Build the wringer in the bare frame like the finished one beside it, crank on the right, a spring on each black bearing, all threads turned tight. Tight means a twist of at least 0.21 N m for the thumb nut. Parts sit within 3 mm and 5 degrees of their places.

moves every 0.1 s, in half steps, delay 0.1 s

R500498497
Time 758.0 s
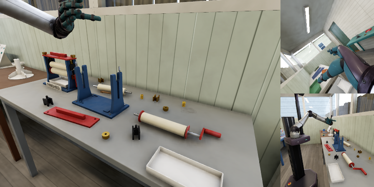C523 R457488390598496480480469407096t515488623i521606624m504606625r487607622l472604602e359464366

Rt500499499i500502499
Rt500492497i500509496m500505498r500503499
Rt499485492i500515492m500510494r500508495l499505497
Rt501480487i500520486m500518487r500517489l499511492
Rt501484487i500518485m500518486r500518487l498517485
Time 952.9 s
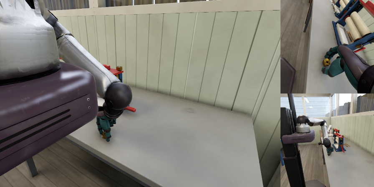C523 R468595368500600500448500586036t514521624i523572625m506572625r490540567l479539560e421499382

Rt500506500i500496500m500495500
Rt500505500i500496500m500495500
Rt499500500i500496500m500499500
Rt500499500i500496501
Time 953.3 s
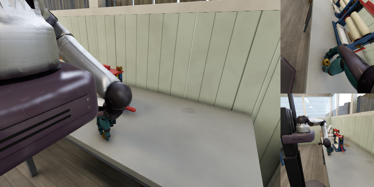C523 R468595368500600500448500586025t515527625i523567625m506567626r490540567l479539560e421499382

Rt500503499i500501500m500498499r500500499
Rt501515497i500497499m500493498r500500498l500500498
Rt502523493i499492497m500489496r500500497l501500497
Rt502522493i499491497r500500497
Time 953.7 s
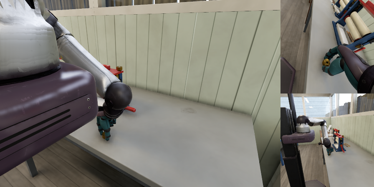C523 R468595368500600500448500586023t515528624i524566625m506566625r490540566l479539560e421499382

Ri499490497m500488495r500500497l501501497
Rr500500497
Rr500500497l500500498
Rr500500497l500500498
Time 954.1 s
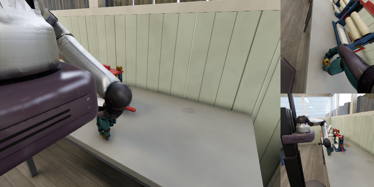C523 R468595368500600500448500586021t515530624i524564625m507566625r490540562l479540556e421499382

hold
Rr500501497l500501498
R501496498
R500474500500498500500
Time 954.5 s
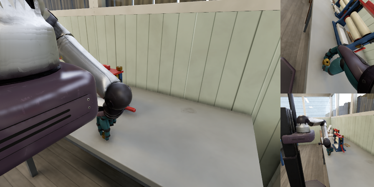C523 R468595368500600500448500586021t515530624i524564625m507566625r490540558l479540553e421499382

R497450503r499501499l500501498e477468494
R483426517500494500500
R468412536502488501500
R451410558502482501500t503522492i498490497m499487495r500501499
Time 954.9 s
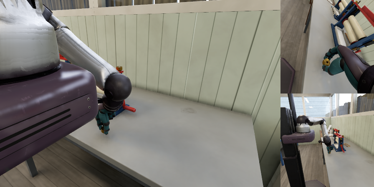C523 R467588369500600500447500585021t515530624i524564625m507566625r490541557l478541551e418494381

R437414575502476501500t503525491i498489496m499486494e413400448
R431416585500474500500t503527490i497487496m499484494r500502499e415404436
R428418589500472500500t503528489
R429418591501472498500
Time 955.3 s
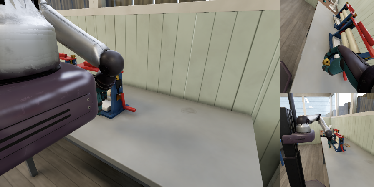C523 R457574381500600500436500577020t516530624i524564625m507566625r490543556l478542551e406479374

R430418593501474498500e446424436
R430418593503474500500e457434442
R430416593502474501500e466446450
R432416594502472501500
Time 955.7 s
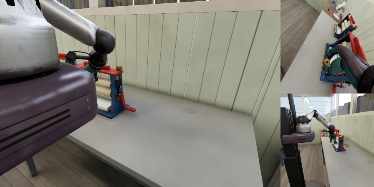C523 R446561397500600501426500567020t516530624i523564625m507566626r490543556l478542551e396466364

R432418594501472498500
R433418595501472498500e490468474
R433420595503474500500
R434422598502472501500
